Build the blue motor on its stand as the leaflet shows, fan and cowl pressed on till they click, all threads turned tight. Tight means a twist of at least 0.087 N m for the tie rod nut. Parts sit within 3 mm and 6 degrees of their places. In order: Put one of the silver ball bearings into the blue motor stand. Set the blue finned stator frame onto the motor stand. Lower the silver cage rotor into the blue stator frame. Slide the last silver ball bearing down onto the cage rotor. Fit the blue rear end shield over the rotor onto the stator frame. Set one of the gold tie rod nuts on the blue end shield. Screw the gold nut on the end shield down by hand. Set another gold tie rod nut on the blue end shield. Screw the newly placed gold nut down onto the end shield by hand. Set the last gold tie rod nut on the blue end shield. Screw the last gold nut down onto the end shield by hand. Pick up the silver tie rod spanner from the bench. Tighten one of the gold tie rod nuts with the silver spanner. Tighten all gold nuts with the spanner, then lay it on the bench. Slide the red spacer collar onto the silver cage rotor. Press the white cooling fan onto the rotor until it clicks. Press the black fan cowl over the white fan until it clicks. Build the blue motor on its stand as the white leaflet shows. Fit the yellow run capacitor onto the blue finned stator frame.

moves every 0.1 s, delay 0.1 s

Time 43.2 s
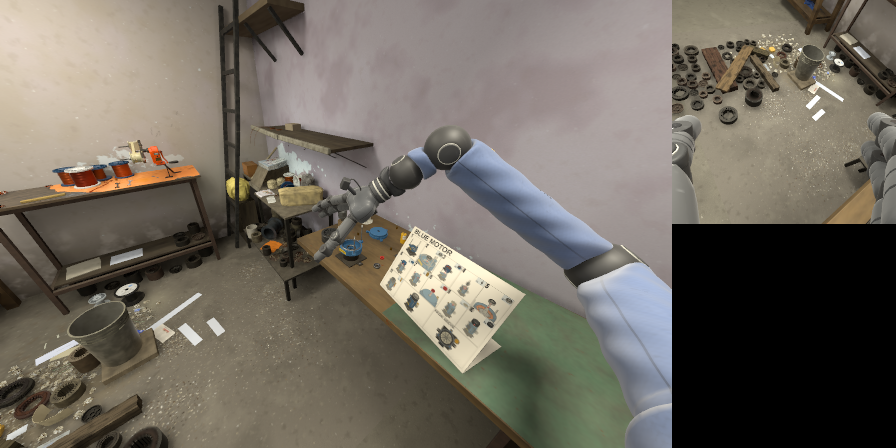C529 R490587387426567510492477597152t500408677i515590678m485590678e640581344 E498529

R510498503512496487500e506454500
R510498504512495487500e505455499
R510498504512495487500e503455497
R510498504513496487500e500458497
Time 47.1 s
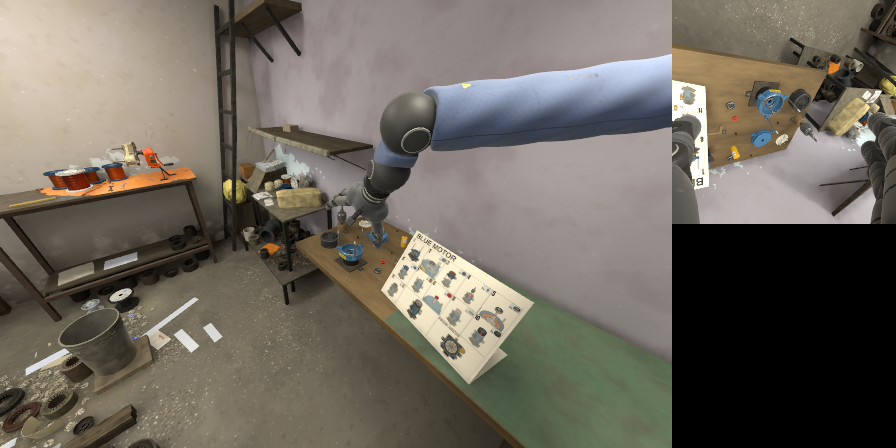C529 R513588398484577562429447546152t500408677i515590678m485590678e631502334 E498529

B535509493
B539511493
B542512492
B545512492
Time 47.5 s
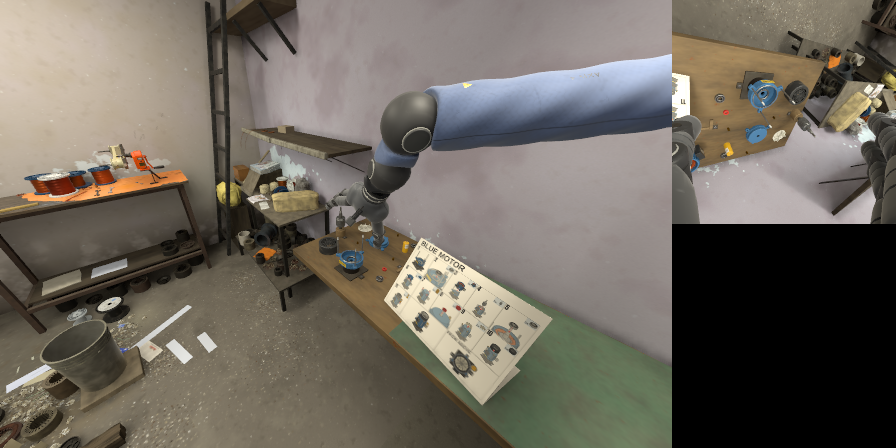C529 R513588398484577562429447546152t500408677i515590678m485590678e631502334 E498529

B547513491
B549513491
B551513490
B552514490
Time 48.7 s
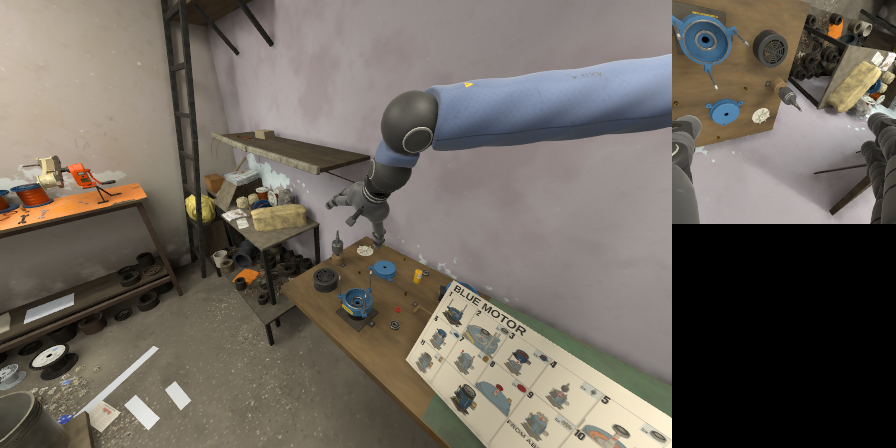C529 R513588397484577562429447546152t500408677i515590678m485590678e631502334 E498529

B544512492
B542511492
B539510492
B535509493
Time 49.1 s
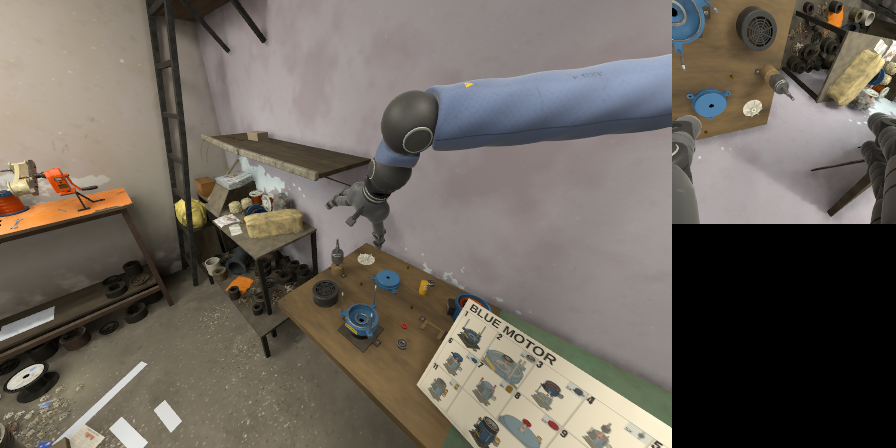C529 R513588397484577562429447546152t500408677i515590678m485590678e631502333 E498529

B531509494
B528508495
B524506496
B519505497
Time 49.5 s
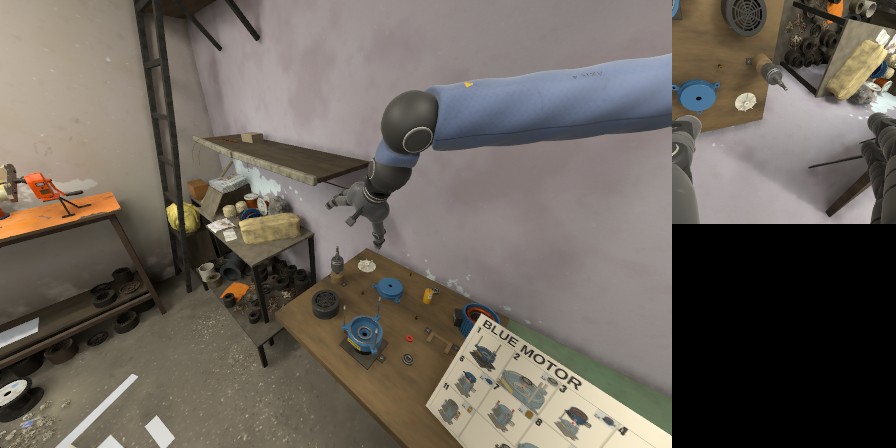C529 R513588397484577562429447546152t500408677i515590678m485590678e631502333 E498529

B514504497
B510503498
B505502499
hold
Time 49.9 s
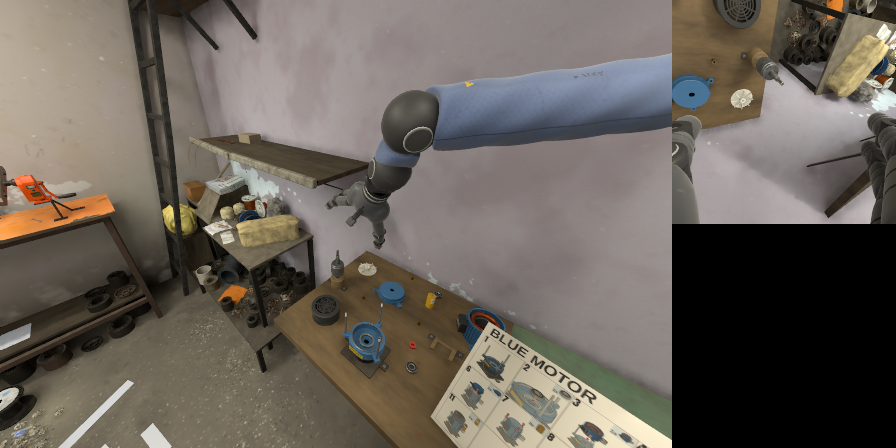C529 R513588397484577562429447546152t500408677i515590678m485590678e631502333 E498529

hold
hold
hold
hold
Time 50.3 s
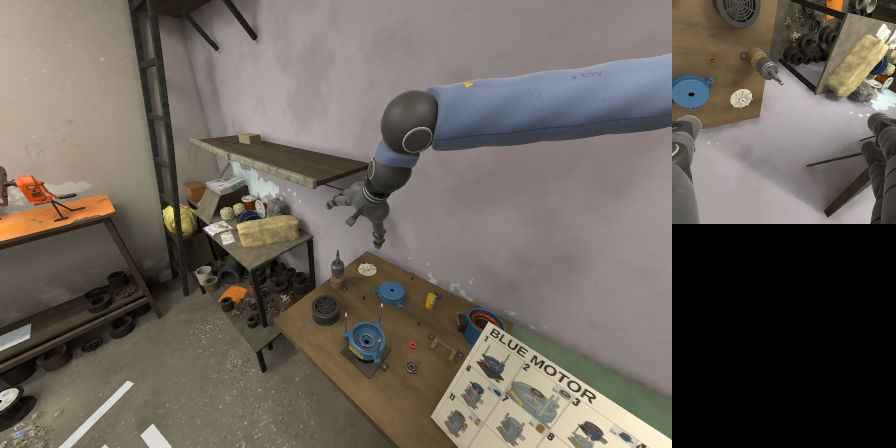C529 R513588398484577562429447546152t500408677i515590678m485590678e631502334 E498529

hold
hold
hold
E493508
E473531
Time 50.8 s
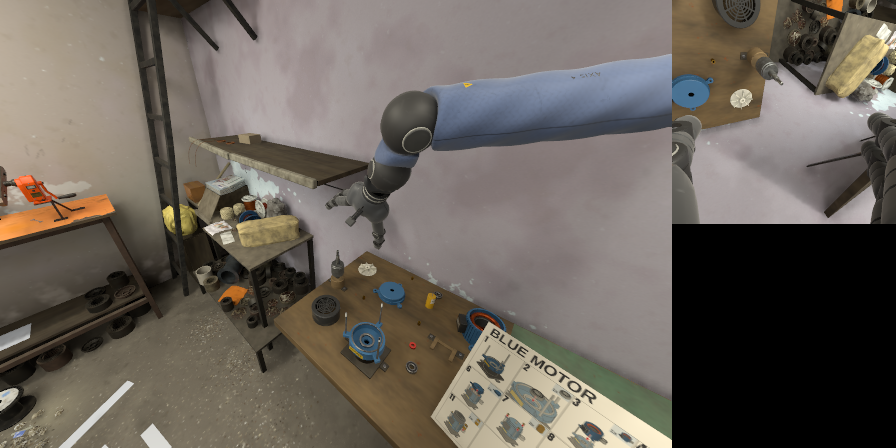C530 R512587398484577562428447546152t500408677i515590678m485590678e630502334 E497529

E449558
E435575
E441568
E462544
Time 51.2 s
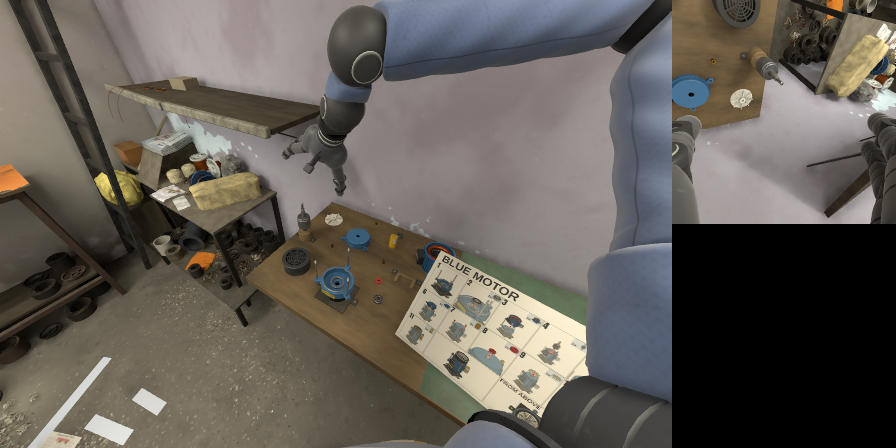C545 R473582397470577557420447528152t500408677i515590678m485590678e602496363 E484545

hold
hold
hold
hold
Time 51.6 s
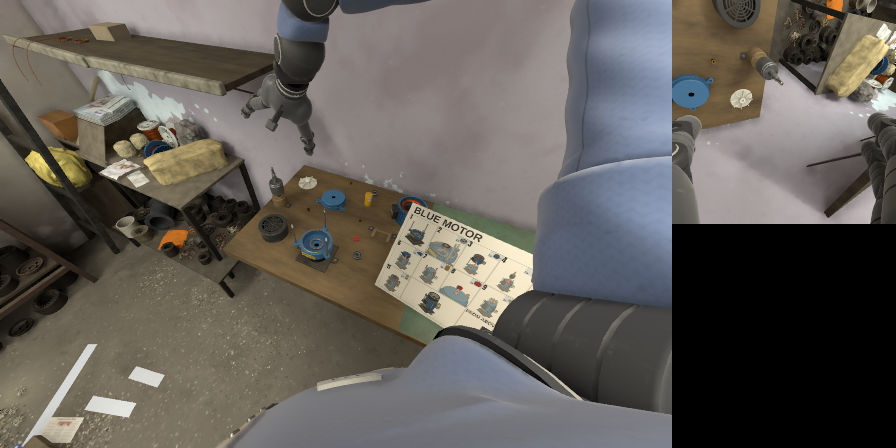C549 R462580395466577555418447523152t500408677i515590678m485590678e593494369 E480549

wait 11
R504504496499498499500t500506500i500494500m500494500
R511511493498495498500t500512500i500488500m500488500
R518518489496491498500t500511500i500489500m500489500
R524524487494488497500t500509499i500490499m500490499
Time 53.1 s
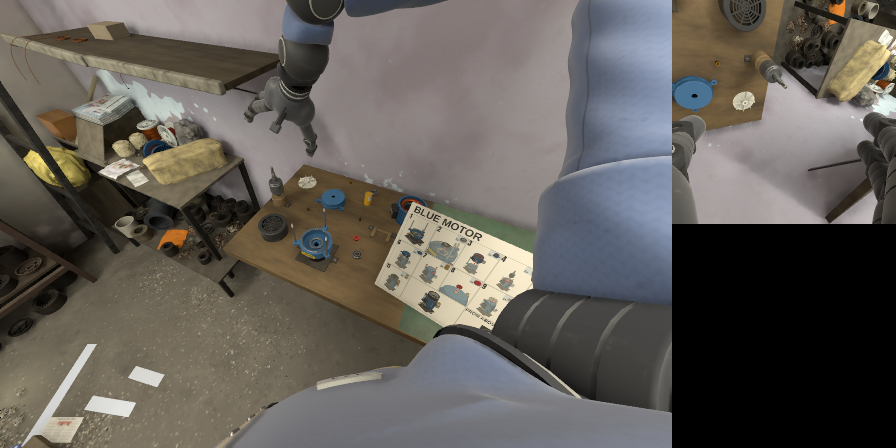C549 R466584394465578551416449520141t500417677i515581679m485581679e601500369 E480549

R528530484494486496500t500507499i500489499m500489499e545533493
R530533483494484495500t500506500i500489500m500489500e544532490
R530533482493484493500t500506500i500488500m500488500
R530533482493484493500t500507500i500487500m500487500
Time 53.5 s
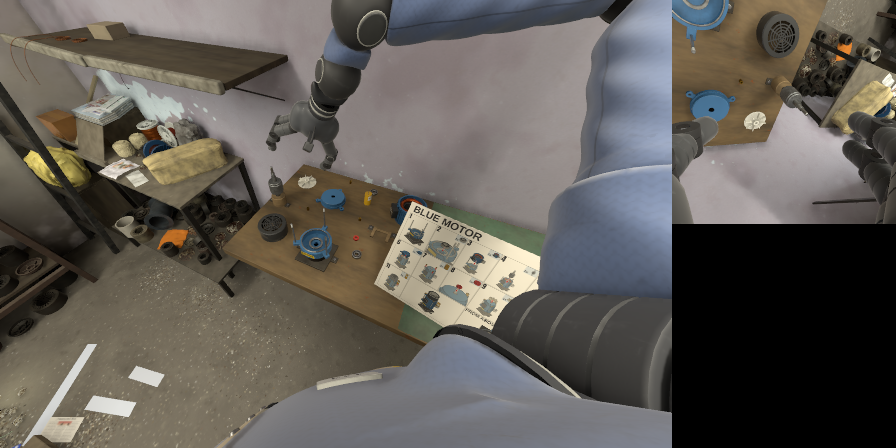C549 R478598387461585536410457505119t500426677i515568678m485568678e618512366 E480549

R531534482494484493500t500508500i500488500m500488500
R531534482495483493500t500508500i500488500m500488500
R531534482495483492500t500509500i500488499m500488499e524521490
R531534482496483491500t500509500i500488494m500488494e519515491
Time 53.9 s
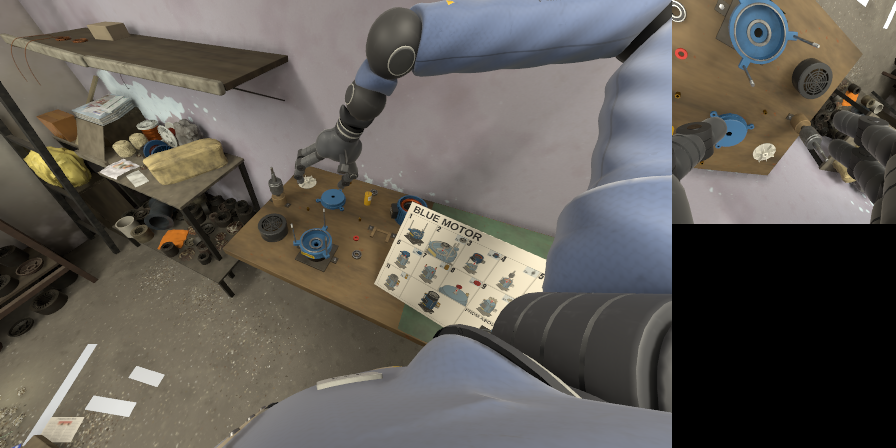C549 R492614379463591518407466485095t500436677i515553678m485553678e630523362 E480549

R530534482497483491500t500510500i500488488m500488488
R530534482497483491500t500510500i500487484m500487484
R530535482498483490500t500510499i500496493m500496493
R529535483499483490500t500512491i500497494m500497494e503511500
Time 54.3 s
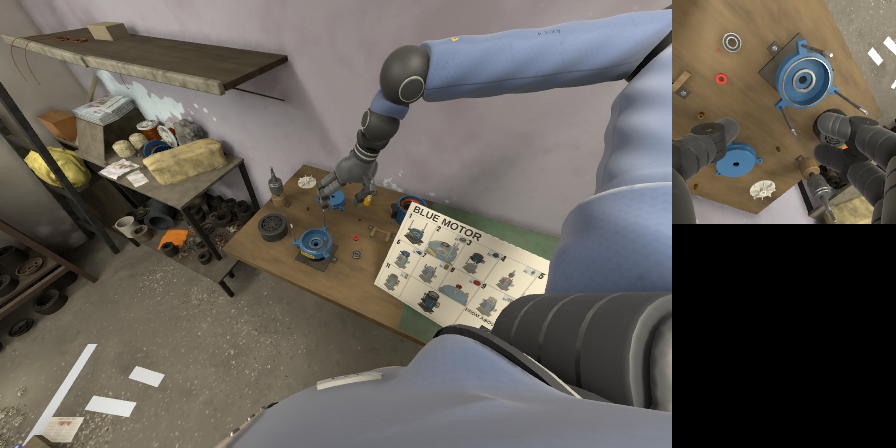C549 R506629371472596506411476462065t500448677i515535664m485535664e635530360 E480549

R525538484499482490500t500512486i500498497m500498497e498510504
R520541486500482490500t500512484e489511510
R513545490501482489500t500509494i500498498m500498498
R507546494501482490500t500511499i500490496m500490496
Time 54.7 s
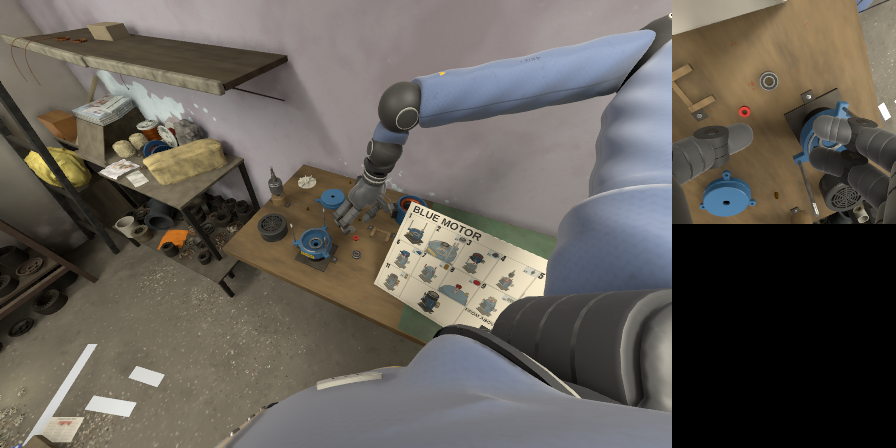C549 R516647365486599499422488439047t500464661i515533660m485533660e629534365 E480549

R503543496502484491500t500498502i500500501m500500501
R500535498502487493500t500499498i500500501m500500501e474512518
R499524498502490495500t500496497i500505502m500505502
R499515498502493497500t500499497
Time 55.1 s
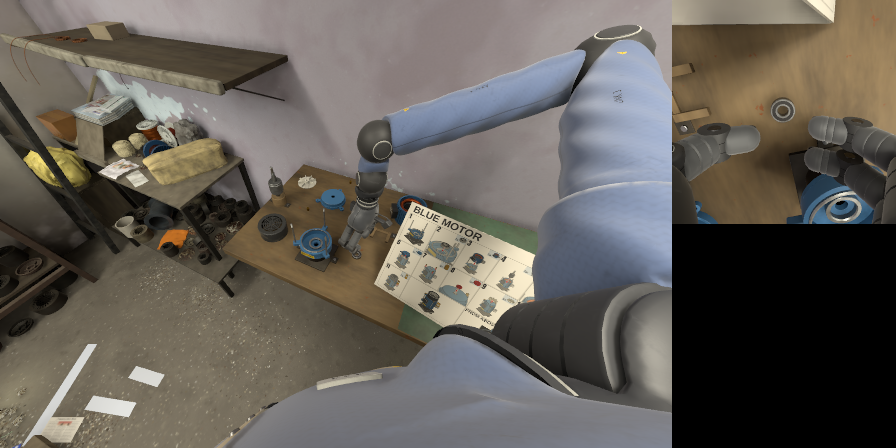C549 R518665364498600499437498422042t500466661i515531660m485531660e618539373 E480549

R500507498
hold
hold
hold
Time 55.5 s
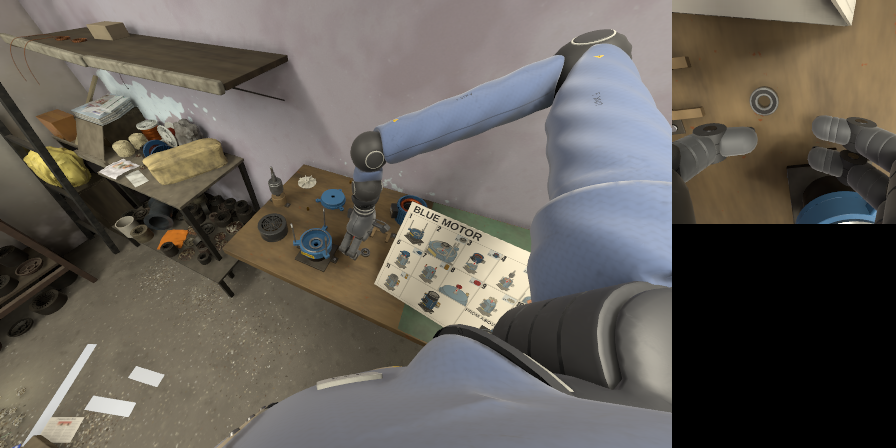C549 R519669363500600500441500419045t500466659i515533660m485533660e616541374 E480549

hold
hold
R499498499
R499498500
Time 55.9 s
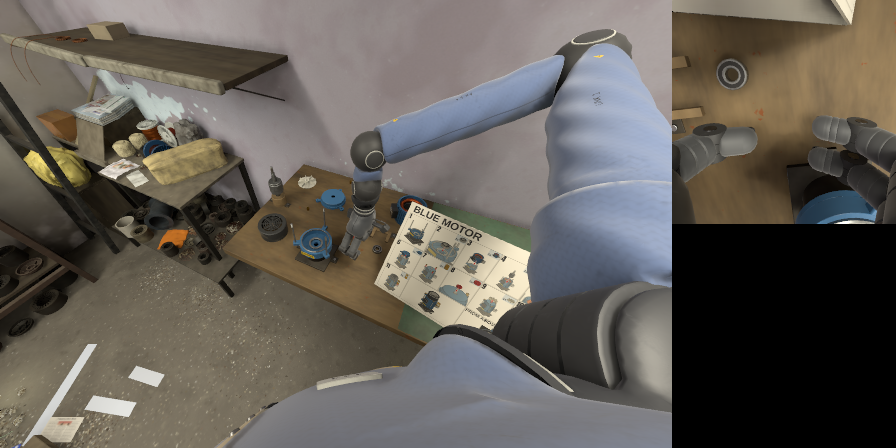C549 R518668363500600500441500420045t500466659i515533660m485533660e616540374 E480549

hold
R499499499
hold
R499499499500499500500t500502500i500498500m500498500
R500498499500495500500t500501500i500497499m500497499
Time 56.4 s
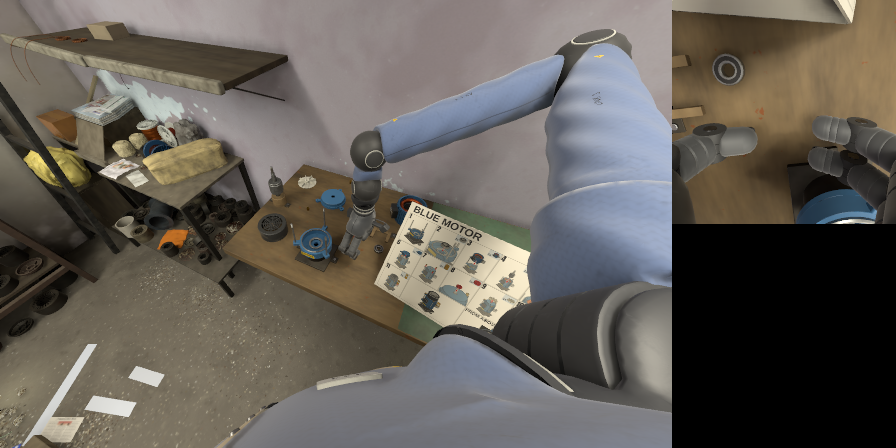C549 R518668364500600500441500419045t500466659i515533660m485533660e616540374 E480549

R500498500500489500500t500510496i500490497m500490497
R500498501500482499500t500501500i500499500m500499500
R500498502500476499500e502497499
R500498503501471500500
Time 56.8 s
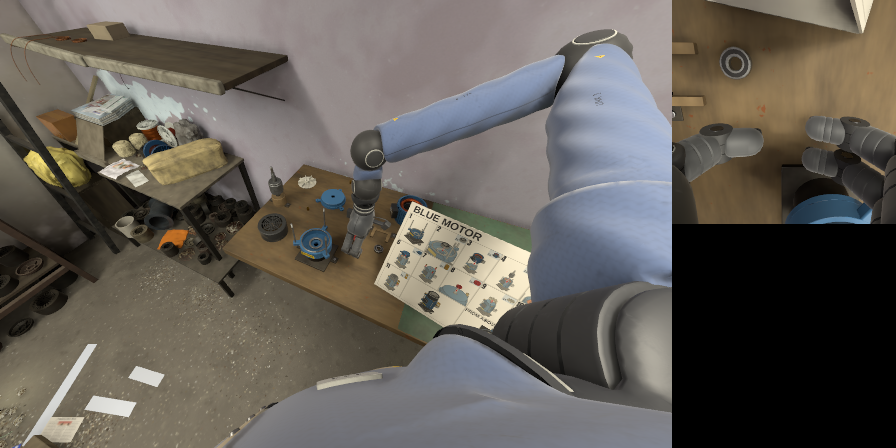C549 R518668364500600500459500409035t500470657i515528659m485528659e616540374 E480549

R501498503501469500500
R501498503500468500500e503497498
R501498503500468500500
R501498503500467499500
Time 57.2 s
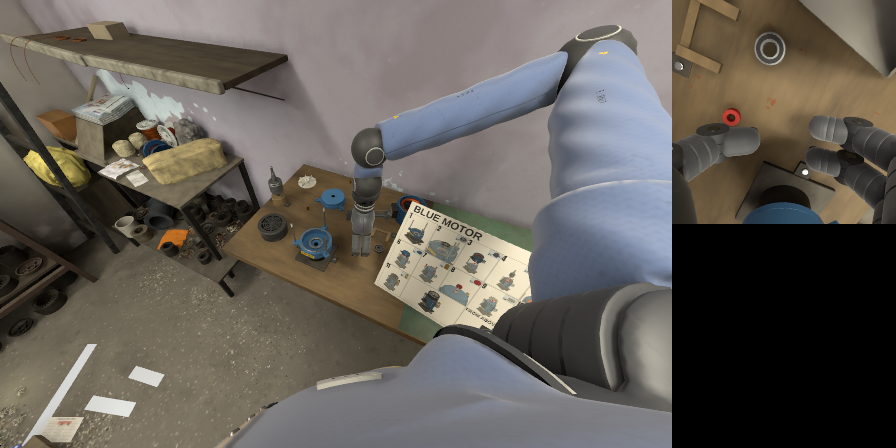C549 R519668367500600500505500400040t500468659i515530660m485530660e617538374 E480549

R501498502500467499500
R500497503501468500500e505498497
R501498503501468500500
R501498503500468500500
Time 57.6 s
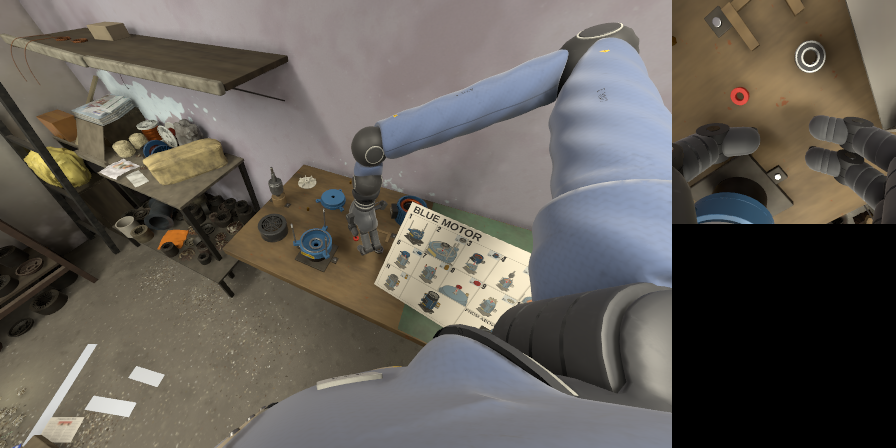C549 R520667368500600500553500415040t500468659i515530660m485530660e617537373 E480549

R500497503500468500500e503497498
R500498503500468500500
R500498503500468500500
R501498502500468499500e502498499
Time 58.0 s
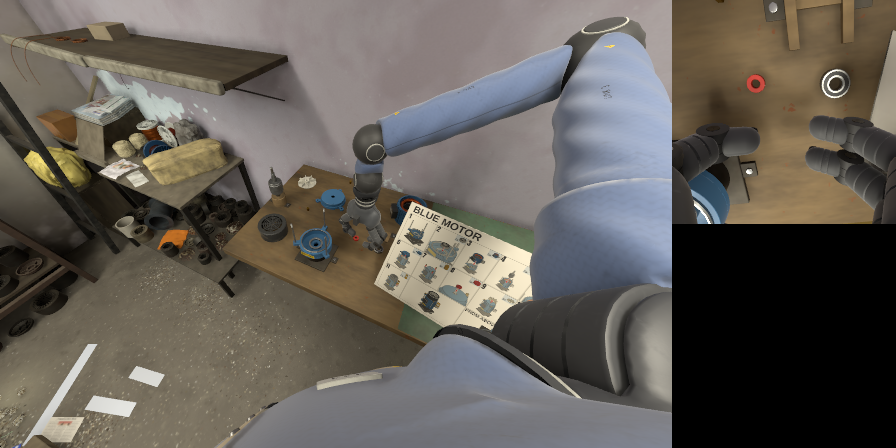C549 R520667370500600500587500450040t500468659i515530660m485530660e617536373 E480549

R502498503501467500500
R503498502501467500500
R505498501500468500500e505498496
R509499500500468500500e511497493
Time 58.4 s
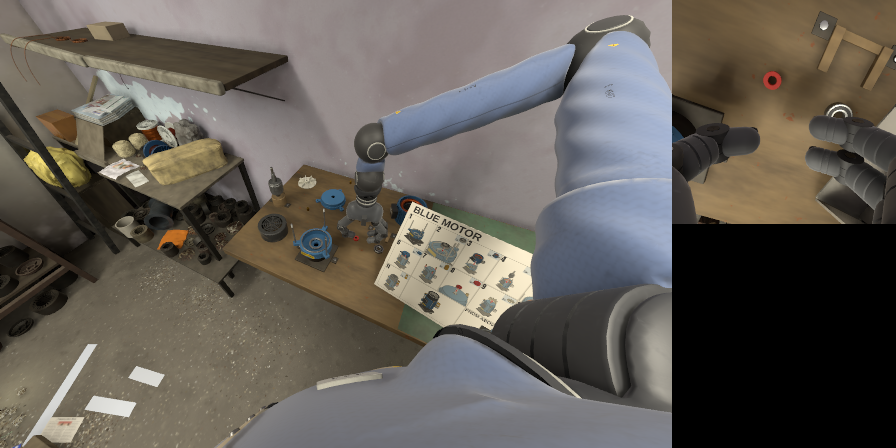C549 R522667372500600500600500498040t500468659i515530660m485530660e618535372 E480549

R515500499500468500500e516500490
R521500496500468500500
R524500495501468500500
R524502494501471499500
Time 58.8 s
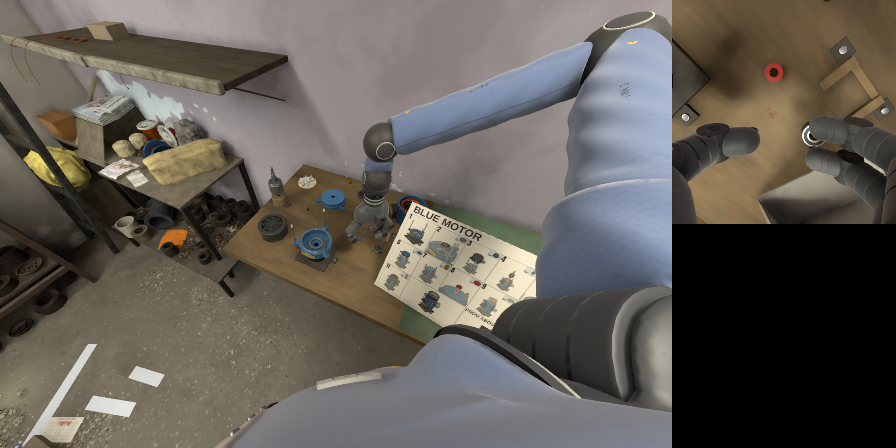C549 R529668371500600500589500545040t500468659i515530660m485530660e627535367 E480549

R521501495500476499500
R515500497500482499500e516502489
R510499497500488500500e511500491
R504499498e508501494
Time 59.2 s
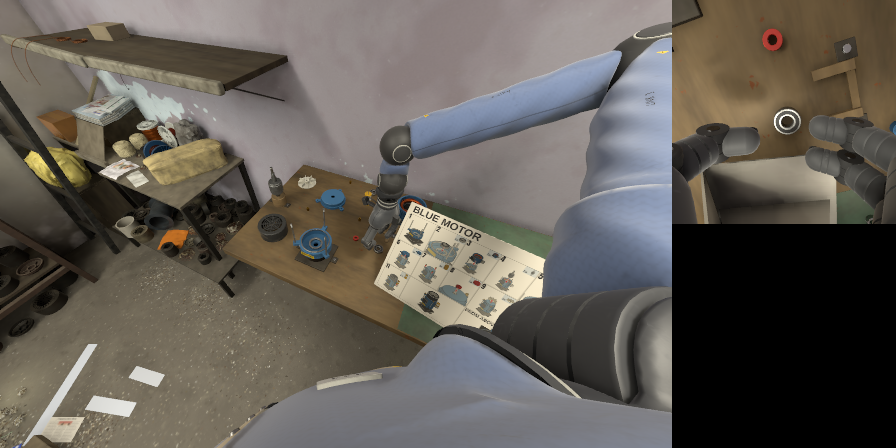C549 R537669370500600500569500572040t500468659i515530660m485530660e633536362 E480549

R501499498500499500500e504503497
hold
hold
R499507499t500498500i500503500m500503500e505514499
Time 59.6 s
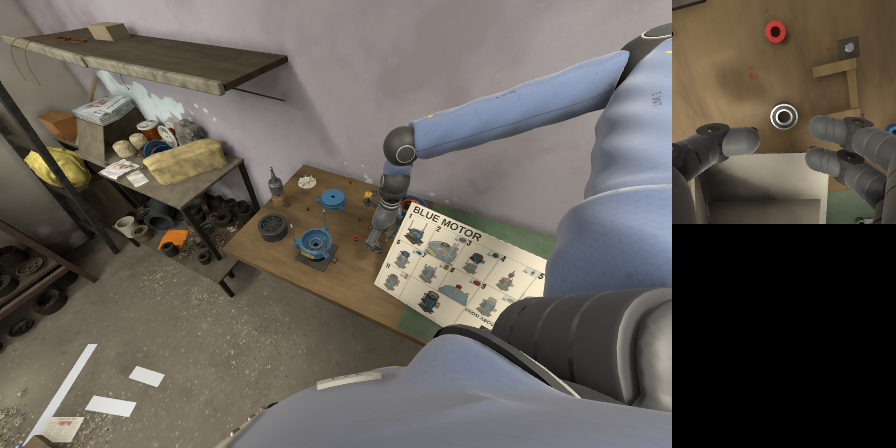C549 R538669369500600500567500574040t500468659i515530660m485530660e634536362 E480549

R499516498e506524500
R500524498e502525502
R500527499e499520503
R499523498
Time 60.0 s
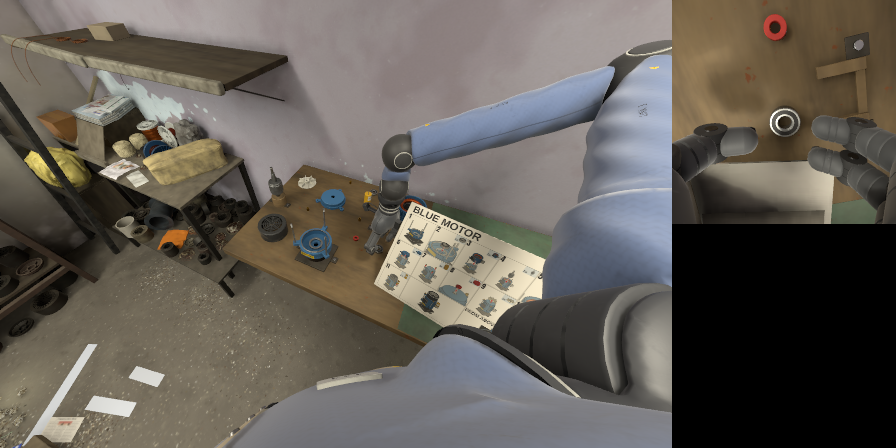C549 R538677369500600500568500574044t500466659i515533660m485533660e633545364 E480549

R499515498
R500506498
R500501499
hold
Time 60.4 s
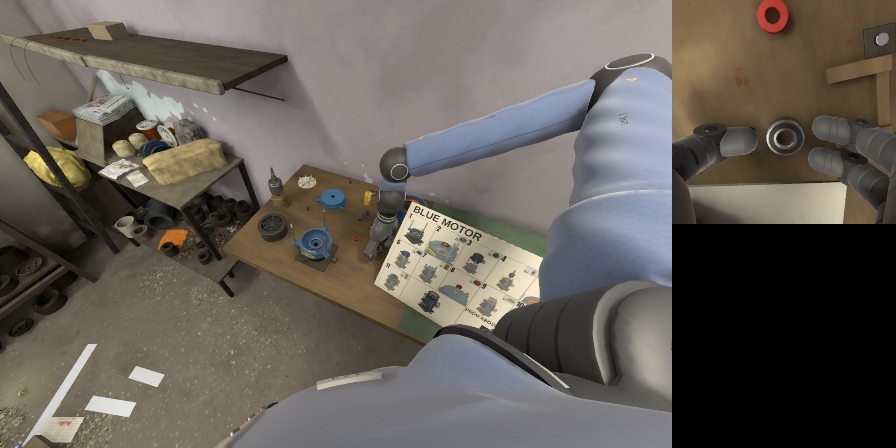C549 R538683369500600500568500574045t500466659i515533660m485533660e633547364 E480549

hold
hold
R499500499
R499502499
R499502498
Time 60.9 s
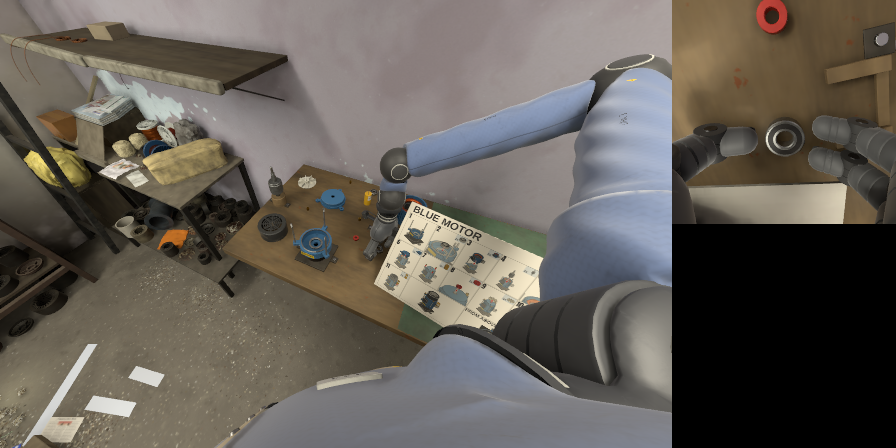C549 R538684369500600500568500574045t500466659i515533660m485533660e633548365 E480549

R499498499
hold
R500499499
hold
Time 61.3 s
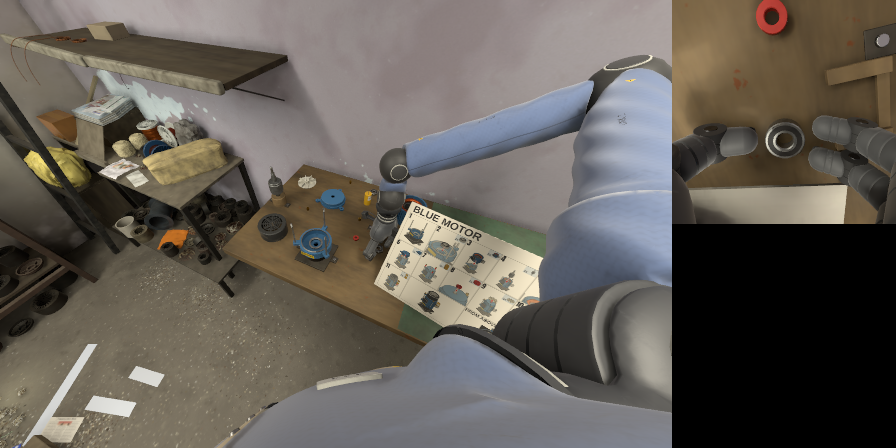C549 R538684369500600500568500574045t500466659i515533660m485533660e633548365 E480549

hold
hold
R499497498t500503500i500499500m500499500
R499496498t500507500i500495500m500495500
hold
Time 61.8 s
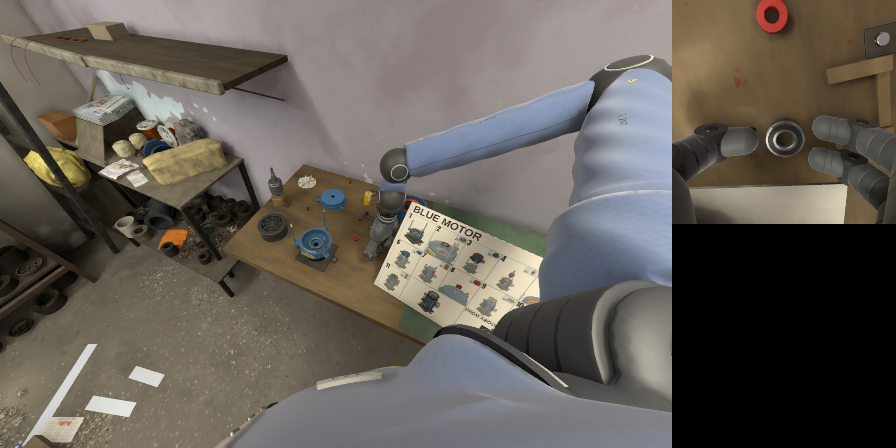C549 R538683369500600500568500574040t500469659i515532660m485532660e633548364 E480549

Ri500495500m500495500
Rt500502500i500495500m500495500
Rt500502500i500495500m500495500
Rt500497500i500495500m500495500
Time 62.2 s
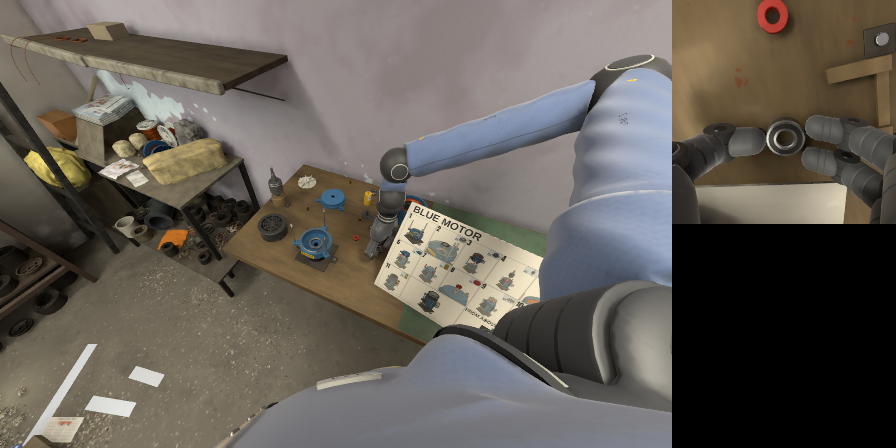C549 R538683369500600500568500574030t500473659i515525660m485525660e633548364 E480549

Ri500495500m500495500
Ri500495500m500495500
Ri500495500m500495500
Ri500495500m500495500
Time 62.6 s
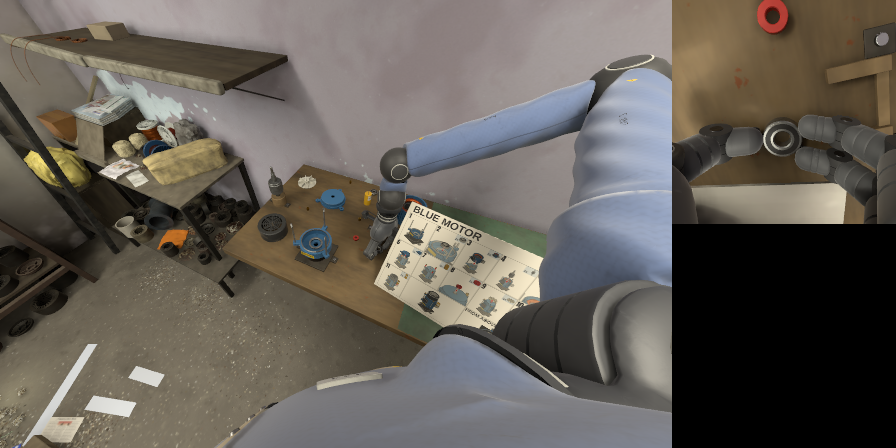C549 R538683369500600500568500574028t500470659i515520660m485520660e633548364 E480549

Ri500495500m500495500
Rt500505499i500500499m500500499
Rt500508498i500499499m500499499
Rt500511496i500497497m500497497
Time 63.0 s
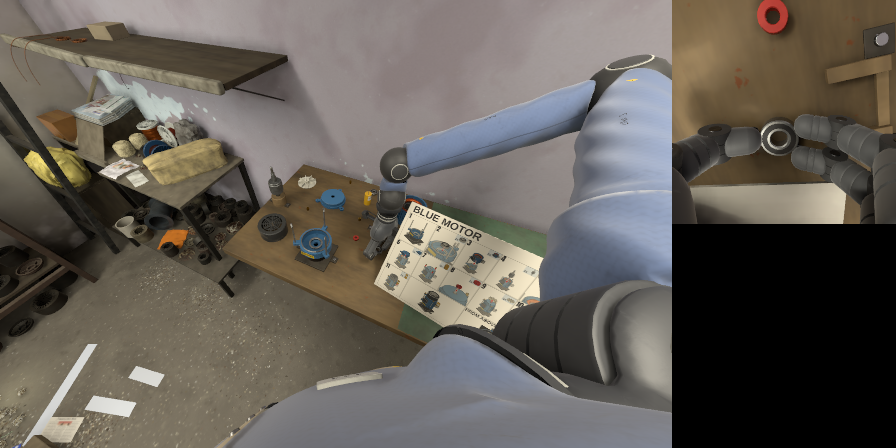C549 R538683369500600500568500574026t500471659i515519660m485519660e633548364 E480549

Ri500494497m500494497
R499494499t500509497i500492497m500492497
R499485499
R499473498500501500500
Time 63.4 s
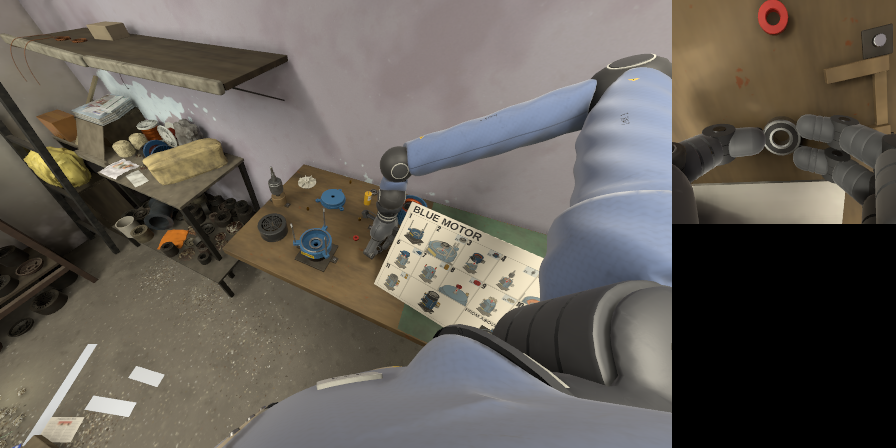C549 R538680369500600500568500574024t500472659i515519661m485519660e634546364 E480549

R499461498500503500500
R496452498500504499500e506477493
R491448498500505499500e500473496
R479450498500506500500e490473502
